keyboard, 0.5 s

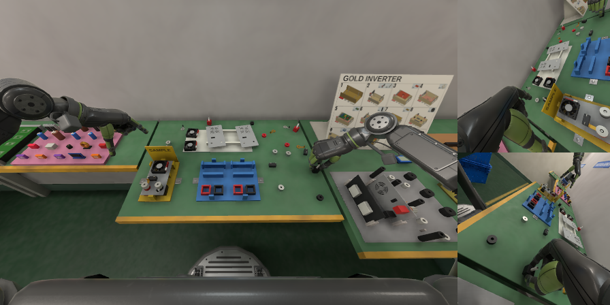R 332 480 328, 1 100 0, -100 1 5, 7, tips 15 30 124, 16 61 125, 7 44 68, -10 40 60, -21 40 55. L -319 353 343, 1 100 0, -57 0 -82, 72, tips 15 12 123, 15 -105 124, 6 -44 75, -10 -40 66, -21 -39 60. Base. Head 0 50. Camera 500, 0 77 64, 100 0 0

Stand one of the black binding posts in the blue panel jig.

R> a53 r25 s19 q20 x7 middle 0 1 -1 ring 0 2 -1 little -1 0 -1 L> x1
